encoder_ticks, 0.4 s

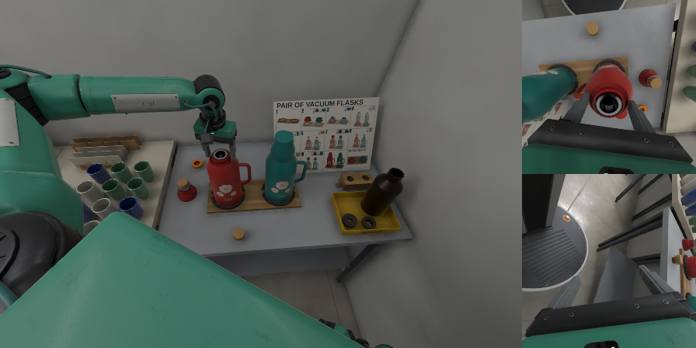R joints -33 8 -11 122 -133 81 -153, 218 -59 -6, -5 73 -68, 32 65 69, 110. L joints 92 69 -102 114 -93 81 -119, 504 375 239, 0 0 -100, -27 96 0, 72. Torso joints 729. Base. Head 27 50. Camera 121 37 735, 57 29 -77, 45 -89 0
1667,2137,1920,3441,539,2974,304,110,3096,2836,888,3345,985,2966,689,72,729,0,0,2048,2355,2617

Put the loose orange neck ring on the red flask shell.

1668,2137,1920,3441,539,2974,304,110,3119,2840,910,3337,1012,3003,686,72,729,0,0,2048,2354,2616
